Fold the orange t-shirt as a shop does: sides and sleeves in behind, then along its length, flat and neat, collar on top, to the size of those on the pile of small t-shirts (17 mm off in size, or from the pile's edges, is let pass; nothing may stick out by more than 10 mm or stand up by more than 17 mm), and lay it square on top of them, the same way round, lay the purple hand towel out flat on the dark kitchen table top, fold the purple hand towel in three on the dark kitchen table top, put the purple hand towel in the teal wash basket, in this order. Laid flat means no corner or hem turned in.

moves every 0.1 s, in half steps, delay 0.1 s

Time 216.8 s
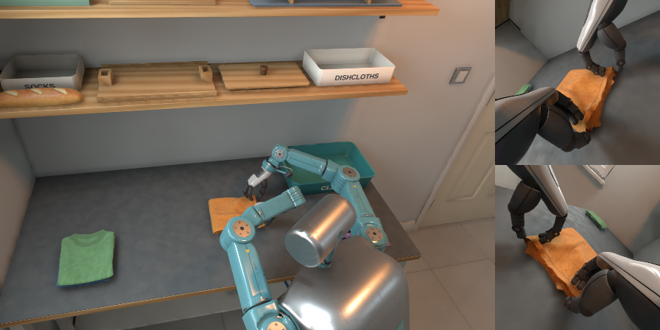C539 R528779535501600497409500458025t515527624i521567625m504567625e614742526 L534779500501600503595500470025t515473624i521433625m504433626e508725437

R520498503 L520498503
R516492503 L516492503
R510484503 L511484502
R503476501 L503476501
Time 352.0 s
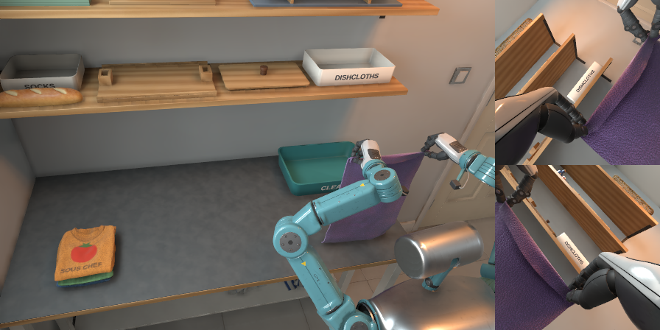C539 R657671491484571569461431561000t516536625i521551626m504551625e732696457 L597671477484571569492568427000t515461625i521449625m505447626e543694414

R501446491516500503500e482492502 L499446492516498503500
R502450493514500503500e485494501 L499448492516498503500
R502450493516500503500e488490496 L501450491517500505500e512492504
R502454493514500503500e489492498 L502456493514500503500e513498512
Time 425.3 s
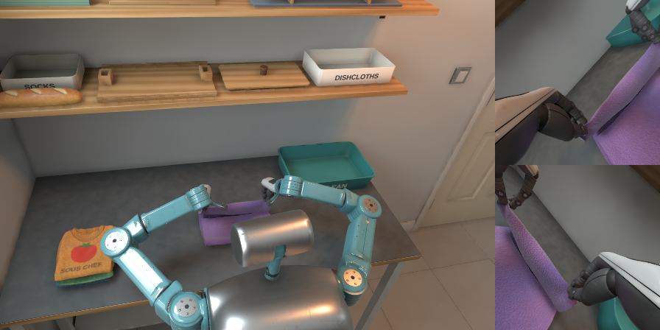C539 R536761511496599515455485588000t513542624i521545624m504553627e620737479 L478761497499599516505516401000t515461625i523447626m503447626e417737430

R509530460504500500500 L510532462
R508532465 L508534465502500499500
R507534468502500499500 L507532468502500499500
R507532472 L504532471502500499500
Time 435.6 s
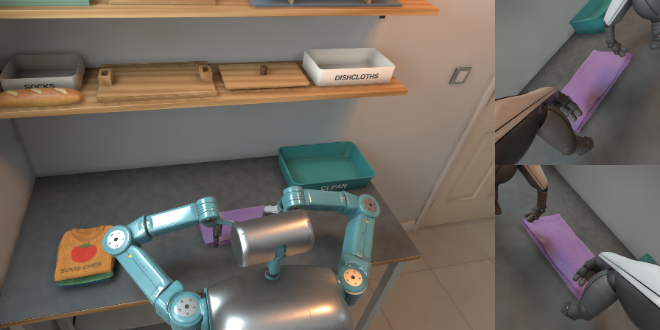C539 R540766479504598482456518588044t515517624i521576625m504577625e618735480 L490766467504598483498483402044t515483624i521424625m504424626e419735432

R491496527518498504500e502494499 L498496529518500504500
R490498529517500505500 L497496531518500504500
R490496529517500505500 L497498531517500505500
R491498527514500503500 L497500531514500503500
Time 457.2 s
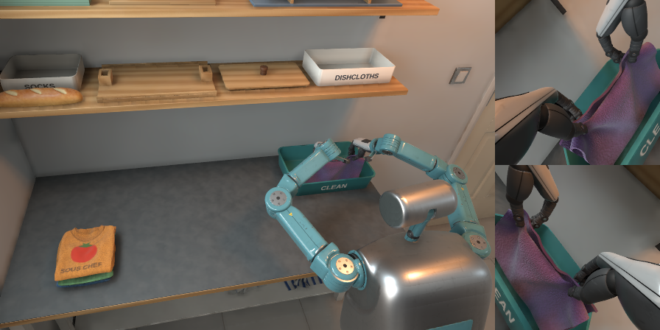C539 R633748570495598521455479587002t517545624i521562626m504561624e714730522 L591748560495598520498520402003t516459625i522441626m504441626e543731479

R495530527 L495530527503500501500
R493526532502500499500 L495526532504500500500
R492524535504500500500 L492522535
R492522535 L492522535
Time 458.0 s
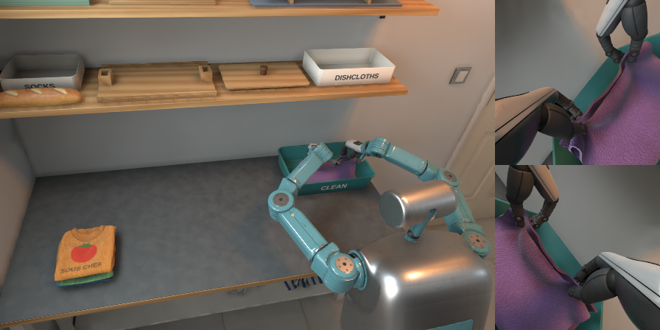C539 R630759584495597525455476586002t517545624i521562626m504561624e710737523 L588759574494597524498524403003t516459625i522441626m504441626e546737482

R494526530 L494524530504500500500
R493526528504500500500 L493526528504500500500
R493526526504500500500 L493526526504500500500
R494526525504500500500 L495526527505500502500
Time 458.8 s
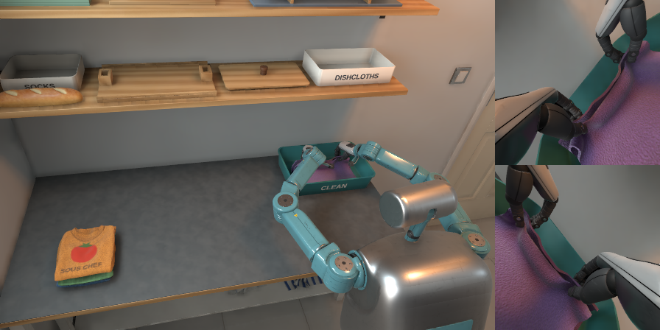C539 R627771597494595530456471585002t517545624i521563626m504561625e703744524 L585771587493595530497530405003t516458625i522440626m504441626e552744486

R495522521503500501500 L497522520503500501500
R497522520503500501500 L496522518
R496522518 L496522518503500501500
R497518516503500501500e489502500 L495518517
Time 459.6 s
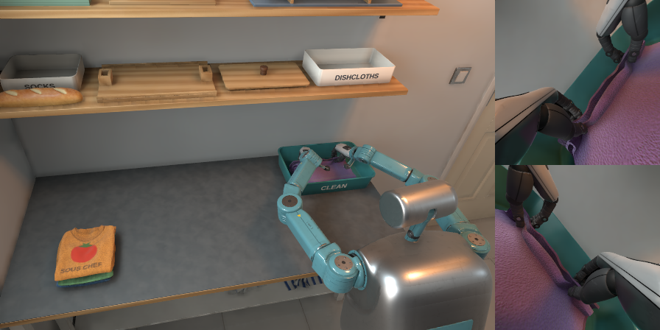C539 R626777602493595532456468584002t517545624i521563626m504561625e699747523 L583777592493595532497532405003t516458625i522440626m504441626e556747488

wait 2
R499498503 L500498500
Rt500508496i500490496m500500499 L501498502t501489495i499508496m500503497
R498496501t498489500i500502498m500508500 L499496503t500508499i499495499m500492499
R501496502497500499500t498476501i500511499m500513501 L499496503498500501500t499521500i499486499m500486499
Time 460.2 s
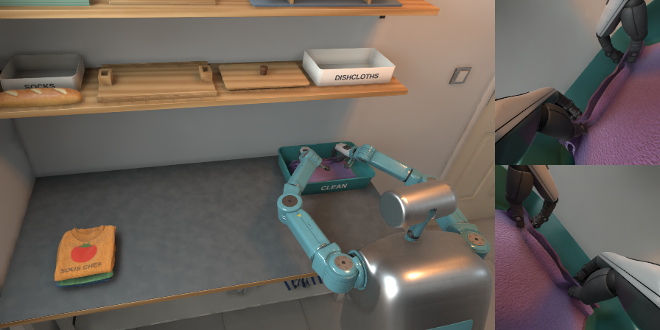C539 R626777602493595532456468584006t517543623i521563625m504564624e699746523 L583777593493595532497532405006t516460624i521439625m504438625e556747488

Rt498474501i500513500m500512501 L501496502t500524500i500485500m500485500
R498496501m500506500 L501498502t500517500m500491500
R499496503t500493500 L501498502499500498500t500507500i500496500m500497500
Ri500501500 L501496502t500501500
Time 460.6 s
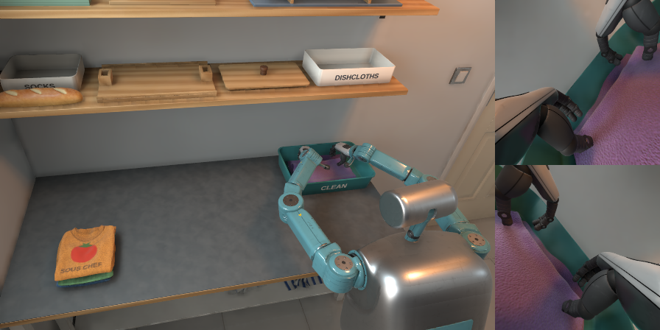C539 R626776603493595531456470584041t515519625i521575625m504575625e698746523 L583777593493595531497531405042t515482624i521425625m504425625e557746488

R501498502498500501500
R501494502 L499494503498500501500
R498484507 L498484507
R497472510497500499500 L497472510497500499500
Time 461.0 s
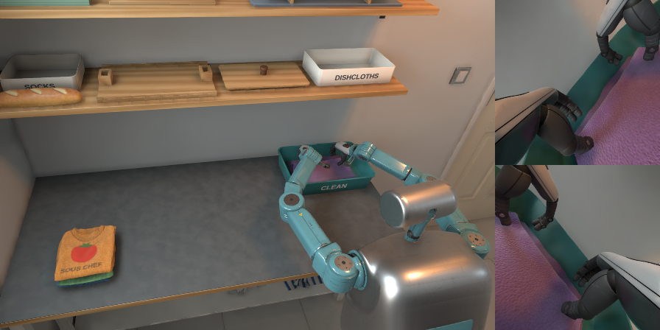C539 R626775604493595530456470585042t515518625i521576625m504575625e697745523 L583775594493595530498530404042t515482624i521425625m504425625e558745489

R496464508 L496464508497500499500
R499460503496500500500 L499460503496500500500
R503458497495500498500 L501456497496500500500
R504456494495500498500 L500456494496500500500
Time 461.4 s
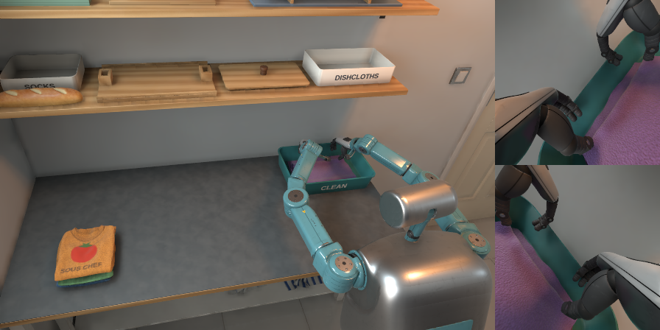C539 R626766604494596527455473586042t515518625i521576625m504575625e693740522 L583766594494596527498527404042t515482624i521425625m504425625e561740490

R505456492493500498500 L498456488493500498500
R508458486493500498500 L499458485493500498500
R510460481493500498500 L499460479493500498500
R513462476493500498500 L500464472493500498500
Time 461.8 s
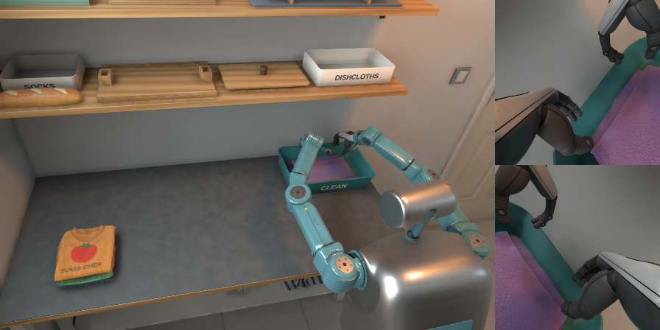C539 R627758602495597523455478586042t515518625i521576625m504575625e692736522 L583758592495597523498523403042t515482624i521425625m504425625e562736490

R515464467493500498500 L500464466493500498500
R518466461493500498500e537478501 L504466458493500498500e474476486
R521470458491500499500 L504468454491500499500
R522472456491500499500 L503472450491500499500
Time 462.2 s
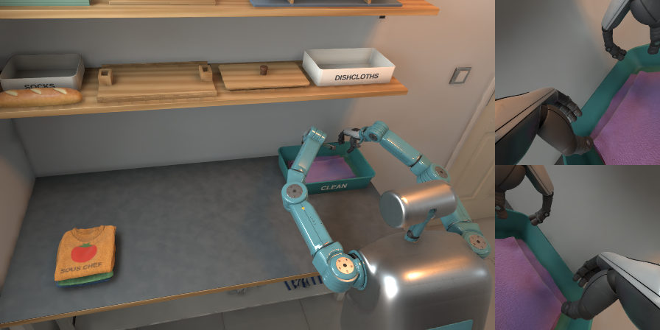C539 R631750593496598517455483588042t515518625i521576625m504575625e699730522 L583750582496598517498517401042t515482624i521425625m504425625e556730487

R521474454493500498500 L503474450493500498500
R519474454493500498500 L504476452493500498500
R520476456491500499500 L504476452491500499500
R522480456491500499500 L505478451490500497500
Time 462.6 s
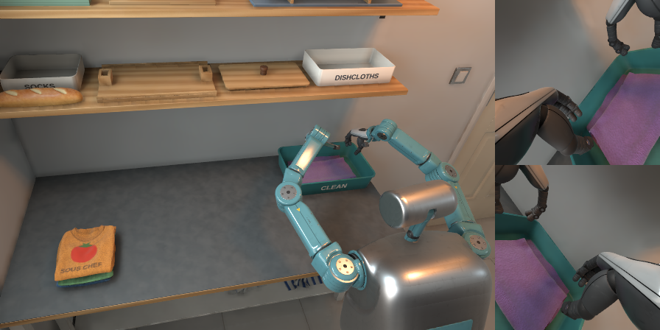C539 R636745583497599512455488588042t515518625i521576625m504575625e706728522 L584745571497599512498512401042t515482624i521425625m504425625e551728484

R521482454492500496500 L505482449492500496500
R521482452492500496500 L503482450493500498500
R521484452493500498500 L505484449493500498500
R522486456493500498500 L505486451493500498500e481486484
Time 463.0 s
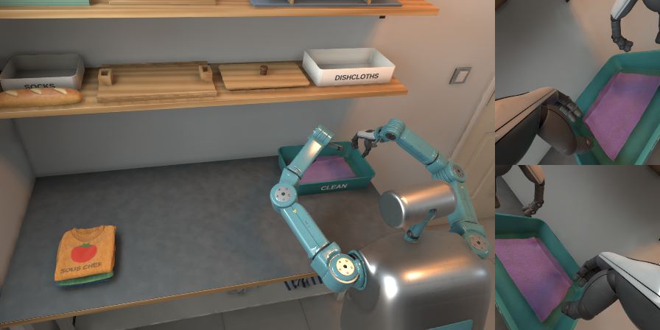C539 R640741574499600507455493589042t515518625i521576625m504575625e711727522 L585741561499600507499507400042t515482624i521425625m504425625e547727481

R520488456493500498500e527486492 L505488451493500498500
R520490456493500498500 L504490452493500498500
R520492456493500498500 L504490454494502500500
R518492457493500498500 L506494457494500500500
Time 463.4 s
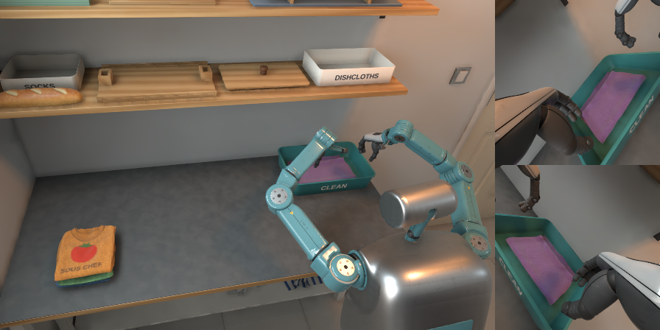C539 R645739563500600502455498589042t515518625i521576625m504575625e718724520 L587739549499600502498502400042t515482624i521425625m504425625e542724476

R517492460 L506494457495500498500
R517494460496500500500 L506494457495500498500
R518496463496500500500 L504494460496500500500
R517496464496500500500 L503496463496500500500
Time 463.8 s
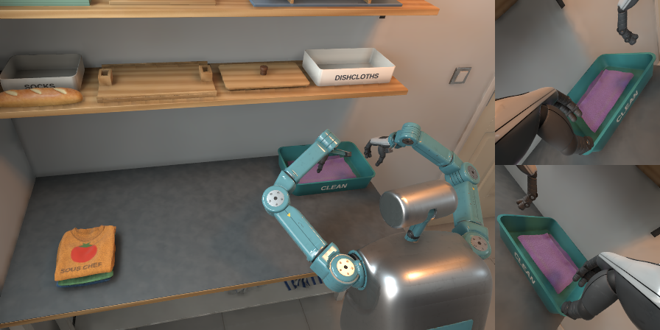C539 R649737554500600499455501589042t515518625i521576625m504575625e723724519 L588737540500600499499499400042t515482624i521425625m504425625e539724474

R515496467496500500500 L503496463496500500500
R512498470495500498500 L503498467496500500500
R508500482 L503500480
L502500493
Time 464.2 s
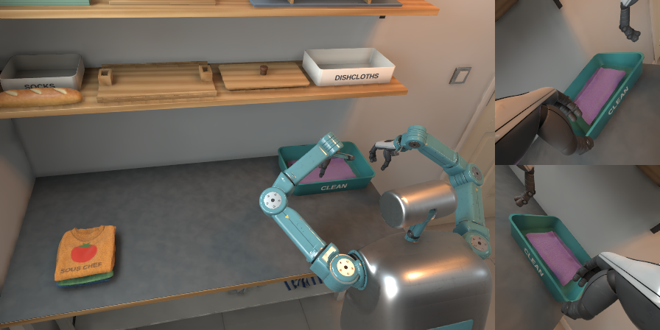C539 R652737548501600497455503589042t515518625i521576625m504575625e725724518 L589737534501600497498497400042t515482624i521425625m504425625e537724472

R500500500
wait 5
R498500501
hold
hold
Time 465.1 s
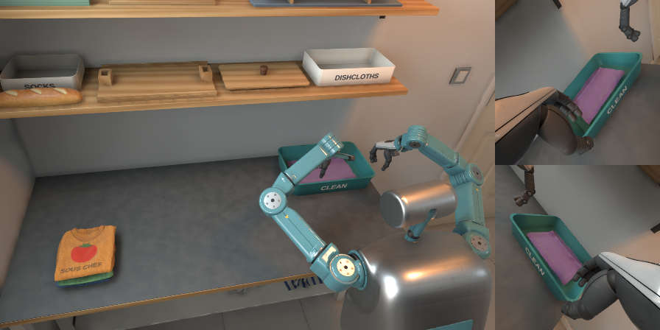C539 R652737548501600497455504589042t515518625i521576625m504575625e725724518 L589737533501600497498497400042t515482624i521425625m504425625e537724472

hold
R495502515t500505500i500495500m500496501 L499502515t500495500i500505500m500505500
R488506530t500507499i500497500m500499500 L497506533
R482510539t500503500m500499500 L496510542t500498500i500501500m500501500
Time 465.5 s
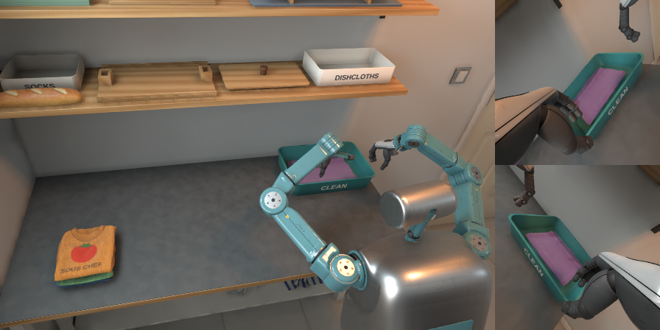C539 R650737551501600497455504589036t515522624i521572625m504573625e723724519 L589737537501600497498497400035t515478624i521428625m504428625e538724473

R480510539t500503500i500498500m500498500 L496510542t500491498i500505499m500502499
R480510539503500501500t501509498i500493499m500495499 L497512544t500498500i500502500m500501500
R481514541t500502500i500498500m500499500 L498514546503500501500t500492499i500506499m500503500e516502513
R479516542t500498500m501500500 L498516546t500503501i500499501m500500501e516502513
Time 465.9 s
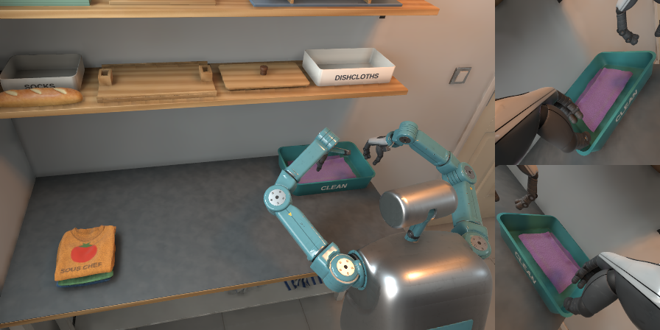C539 R647739559501600497455503589026t516528624i521568625m504570625e719725520 L588740545501600496498496400028t515474624i521431625m504430625e541725476

R477518542503500501500m500501501e476502505 L496516546e519504516
R475520543 L498518548502500499500m500499500e518508515
R477520542i500501500 L501522549i500499500
R475526543 L501526549503500501500
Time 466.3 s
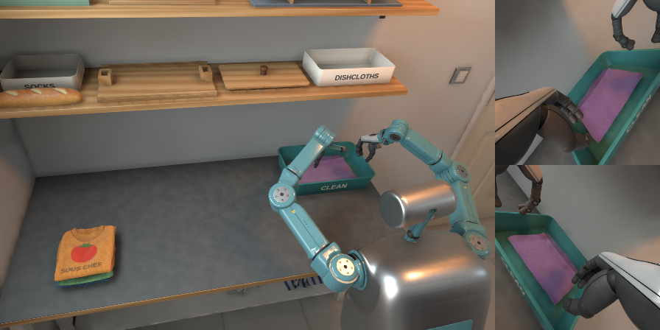C539 R641744569501600498455502589031t515524624i521570625m504571626e712726521 L587744557501600497498497400031t515476624i521430626m504429625e547726481

R475530543503500501500 L502530551t500501500
R475532541 L503532548
R475536541 L503536548502500499500
R474538539502500499500 L501540544
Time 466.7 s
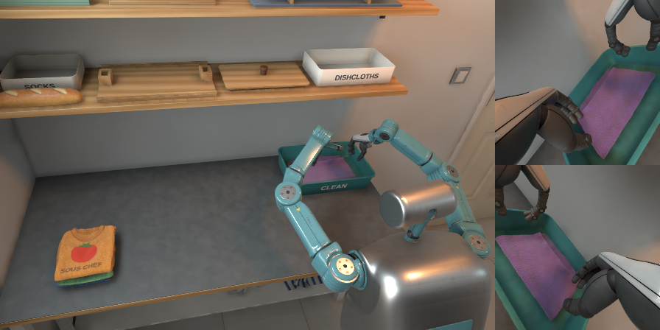C539 R636751578500600498455502589032t515524624i521571625m504571626e704729522 L588751567500600498498498400032t515477624i521430626m504429625e553729485

R477540536 L503540542503500501500
R480542533503500501500 L503540537
R483542530 L502542533
R484544527 L500544530502500499500
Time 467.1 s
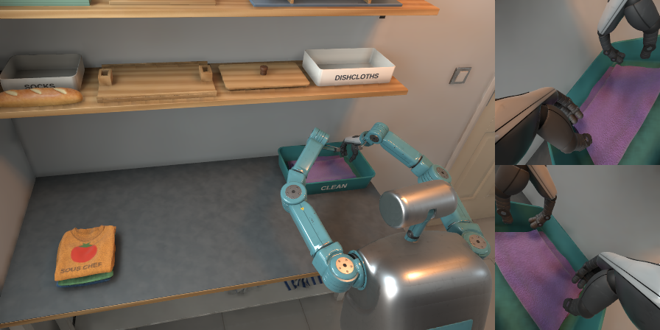C539 R631760586500600499455501589032t515524624i521571625m504571626e698733523 L588760575500600499498499400032t515477624i521430626m504429625e558733488

R486546525 L500546528
R488546519 L502546523
R491546516 L500546517
R493544511 L500544511
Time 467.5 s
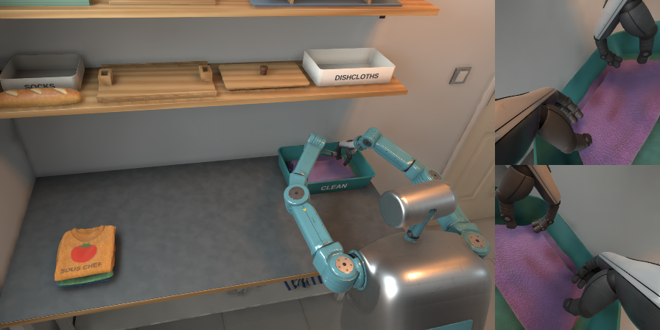C539 R629768590500600500455500589032t515524624i521571625m504571626e694737523 L588768580500600499498499400032t515477624i521430626m504429625e561737490

R496542506e503516501 L500542506
R499540503e507514502 L501540504e496514500
R501536502 L499536503
R501522502 L498522501
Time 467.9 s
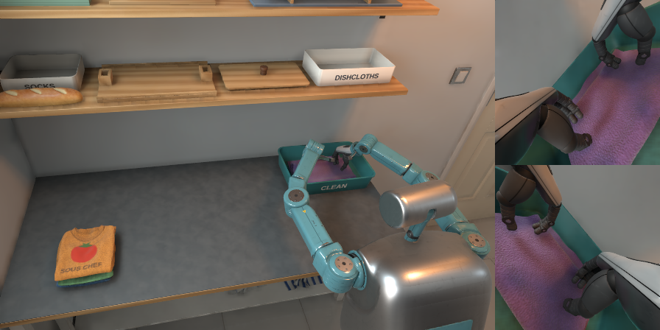C539 R628778591500600500455500589032t515524624i521571625m504571626e693741523 L588777581500600500498500400032t515477624i521430626m504429625e561741491

R500508500 L500508500
hold
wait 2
L500502500
R500502500
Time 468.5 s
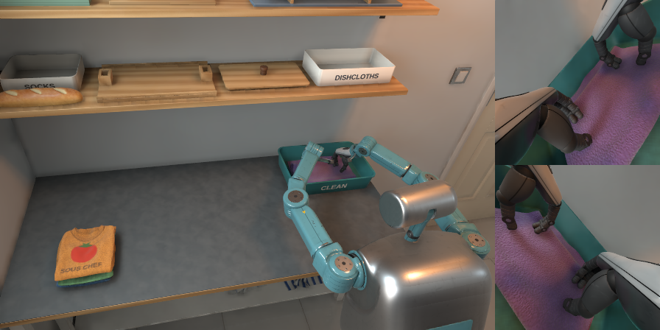C539 R628779591500600500455500589032t515524624i521571625m504571626e694742523 L588779582500600500498500400032t515477624i521430626m504429625e561742490

R500504500 L500504500
hold
R500504500 L500504500
Rt500499500
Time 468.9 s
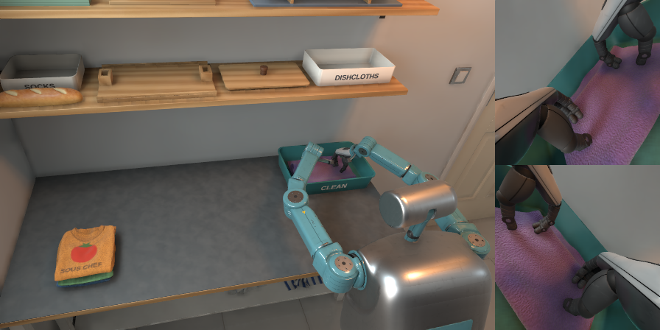C539 R628780591500600500455500589032t515524624i521571625m504571626e694743523 L588780582500600500498500400032t515477624i521430626m504429625e561743490

Rm500500499 L500504500
R500502500 L500504500
Rt500499501m501500500
Li500499499
hold
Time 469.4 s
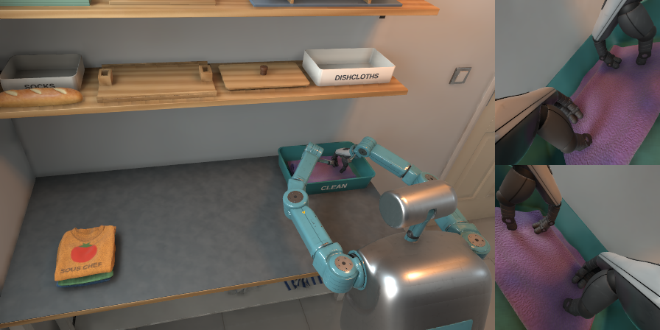C539 R628780591500600500455500589032t515524624i521570625m504571625e694743523 L588780582500600500498500400032t515477624i521430626m504429625e561743490

Rm500499500
R500502500
R501502497t499498500 L501502497
R502502493 L502502493i500500501
R503502490 L501504491
R502502493 L501504491m500500501
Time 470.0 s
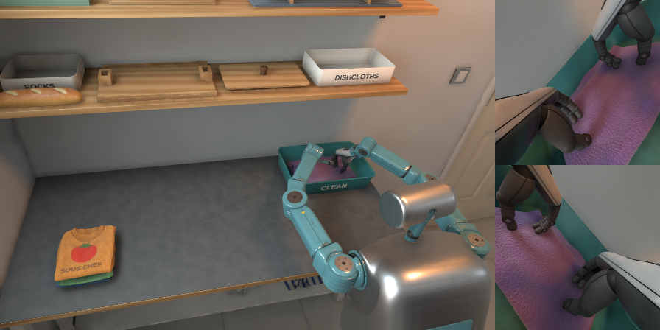C539 R628780590500600500455500589032t515523625i521570625m504570625e696743523 L588780581500600500498500400032t515476624i521429625m504429625e559743490

R502502493t500499500m499500500 L502502493i501500500
R502502493 L502502493t500502500
R504502492 L501504491
R501502491m500501500 L501504491
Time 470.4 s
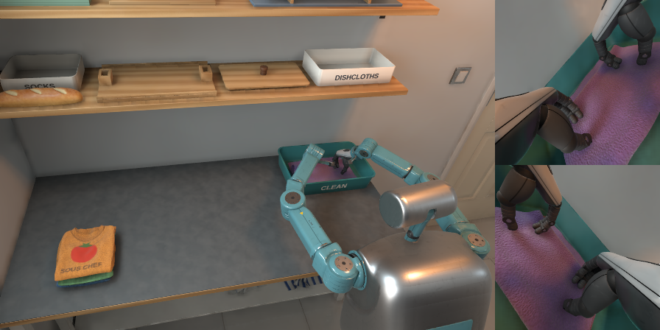C539 R628780588500600500455500589032t515523625i521570625m504570625e697743523 L589780579500600500498500400032t515476624i522429625m504429626e557744489

R501504491 L501502491t500502501
R502504493 L501504491m499500499
R502502493t501499499 L502504493i500501500
R502502493 L502504493
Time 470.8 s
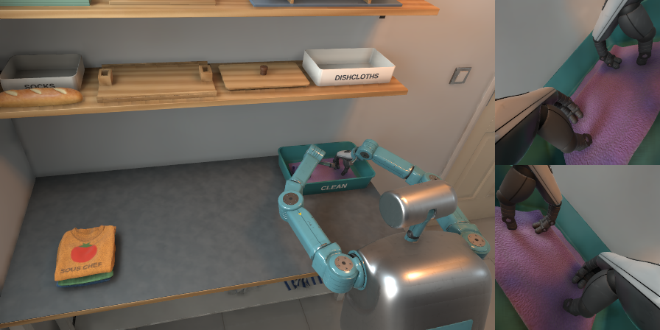C539 R629780587500600500455500589032t515524624i521571625m504571625e699744524 L589780577500600500498500400032t515477625i522429625m504430625e556744488

R502504493t501498500 L501502491i499500500
R501502491i500499500 L501504491
R503502490t500505500i500496500m500498500 L501504491
R504504492t501510498i500493498m500497499 L502504493t500501500m501500501
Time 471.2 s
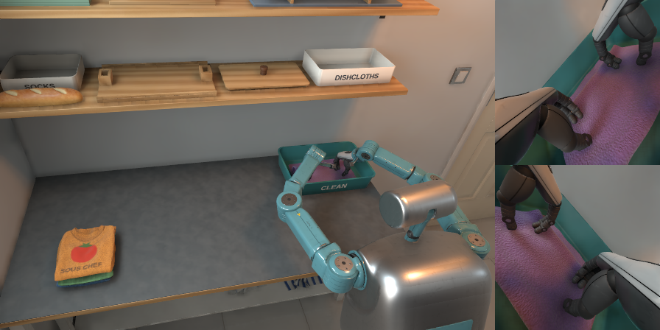C539 R629780585500600500455500589032t515523624i521571625m504571625e700744524 L589780576500600500498500400032t515477625i521430625m503430625e555744488

Rt501512498i500491498m500496499
Rt500506499i500495499
Rt500501500i500499500m500498500
Rt499498501i500501501
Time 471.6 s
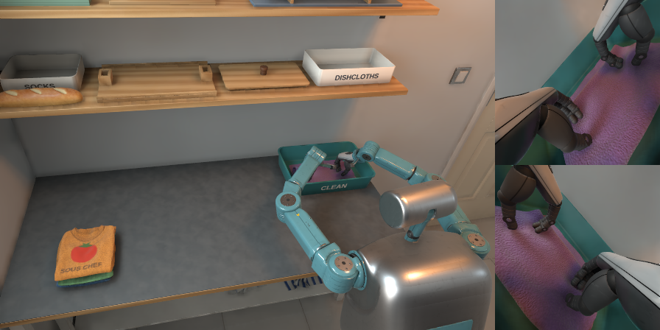C539 R630781584500600500455500589020t515530623i521564625m504567625e702744524 L589780575500600500498500400032t515477625i521429626m504430626e554744487

Rt499497501m500499501
Ri500501501 Lt500502500i501500501
hold
Rm500499500 Lm500499500
Rt500498501 L500502500t500499500i500502500m500501500
R498494501 L500496500t500496499i500505498m500502499
R499484503t500497500i500503500m500501500 L500486500t501491498i499508498m500503499
R500480504t500496500i500504500 L499480503t501489498i499508498m500504499
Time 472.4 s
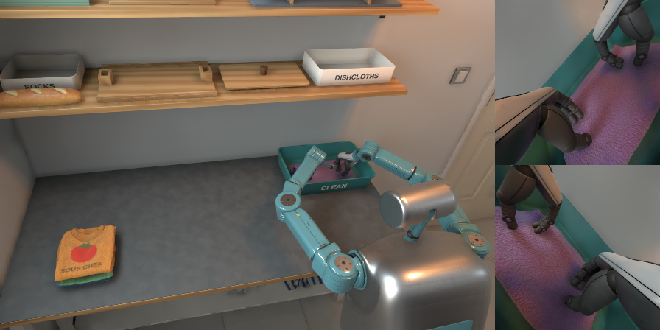C539 R630780584500600500455500589021t515529624i521564625m504567625e701744524 L590780575500600500498500400030t515476624i521432626m504431625e554744487

R498478505i500504500m500502500 L498480507t501491498i500506499
R497482510 L498484511t499506501i500494501m500499500
R499488515 L497490514m500498501
R500496513 L495494510i500494501m500498501
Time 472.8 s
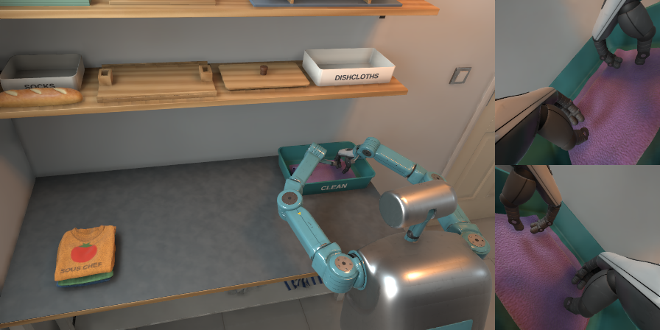C539 R629776585500600500455500589028t515526624i521568625m504568625e700742524 L589776576500600500498500400016t516467622i521438624m504434624e556742488

Lt500503501
hold
hold
R501498508 L496498508
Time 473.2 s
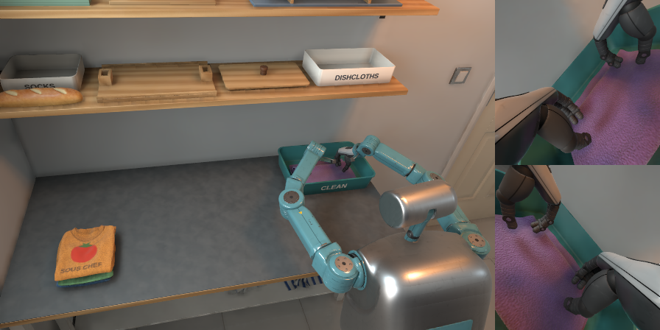C539 R629775587500600500455500589028t515525624i521568625m504569625e698741523 L589775577500600500498500400028t515475624i521432625m504432625e557741489

R502494516 L492496514
R499494522 L492494518
R498496522 L492494520
R498496524 L494496524
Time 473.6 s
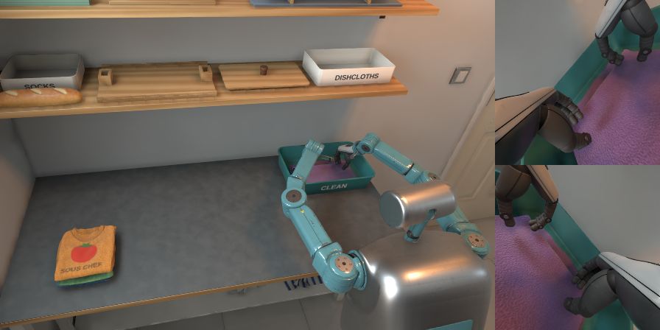C539 R629774591500600500455500589028t515525624i521568625m504569625e694740523 L587774581500600500498500400028t515475624i521432625m504432625e560740490

R499498526 L492500524
R498502529 L493502526
R494504530 L494504530
R492506531 L494506530
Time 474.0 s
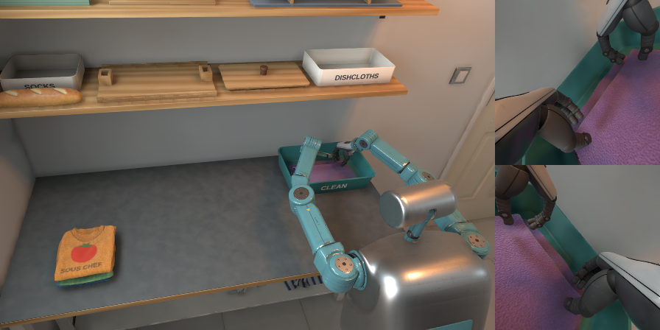C539 R628774597500600499455501589028t515525624i521569625m504569625e685738521 L585774586500600499498499400028t515475624i521432625m504432625e569739493

R494510525 L496510525
R499516513 L497514514
R500518506 L498518505
R501520504e512514504 L499522503
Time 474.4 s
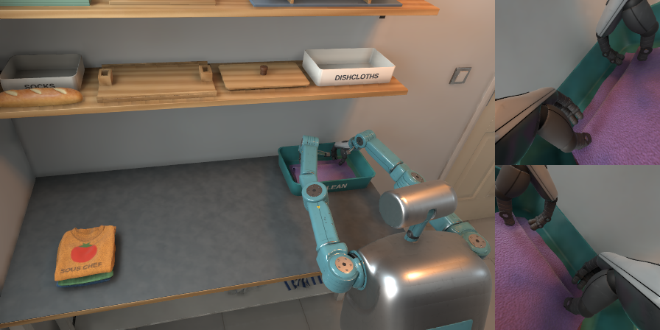C539 R628777600500600500455500589028t515525624i521569625m504569625e674736517 L585777590500600500498500400028t515475624i521432625m504432625e578738495

R498520501e528518511 L498520501
R502516499e523514511 L499512498
Re510506503
hold
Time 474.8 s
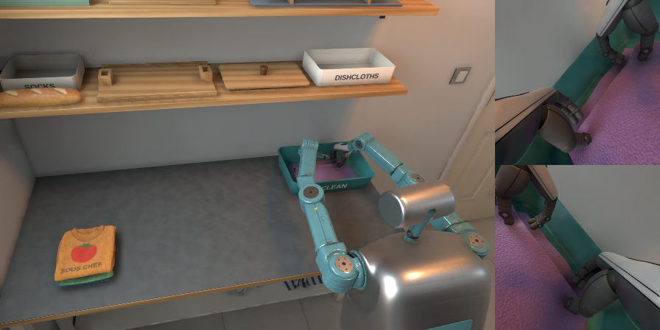C539 R628780600500600500455500589028t515525624i521569625m504569625e677739518 L585780590500600500498500400028t515475624i521432625m504432625e576740495

R500500500 L500502500
hold
Rt500500501
hold
hold
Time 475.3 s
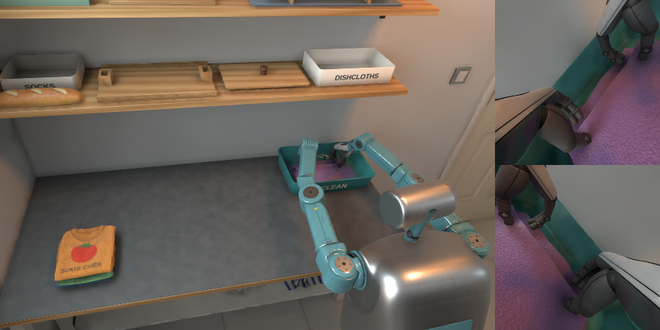C539 R628780600500600500455500589028t515526624i521569625m504569625e677739518 L585780590500600500498500400028t515475624i521432625m504432625e576740494

R500502500t500505500i500496500m500495500 L500502500t500494500i500504500m500505500
R500504500t500506499
Rt500506499i500496500m500495500 L500504500i500504500m500505500
R499504498t500505500i500496500m500495500 L501504497t500495500i500504500m500505500
R500504496i500496500m500495500 L501504497t500495500i500504500m500505500
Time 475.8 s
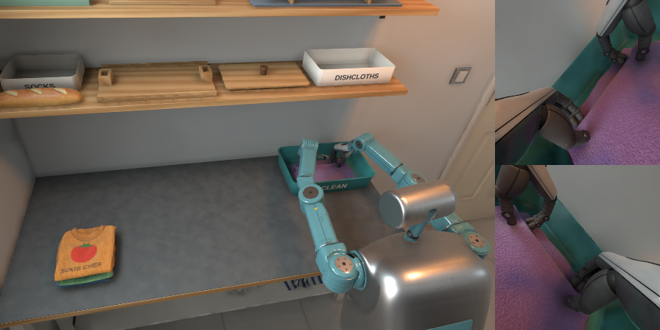C539 R628780600500600500455500589018t515531624i521564625m504563625e678739519 L585780589500600500498500400018t515470624i521436625m504437625e574741494

Rt500504500i500496500m500495500 L501504497t500495500i500504500m500505500
R501502497t500505500i500496500m500495500 L501502497t500495500i500505500m500505500
R499502496t500505500i500496500m500495500 Lt501494500i500505500m500505500
Rt500505500i500495500m500495500 L501502497t500494500i500505500m500506500
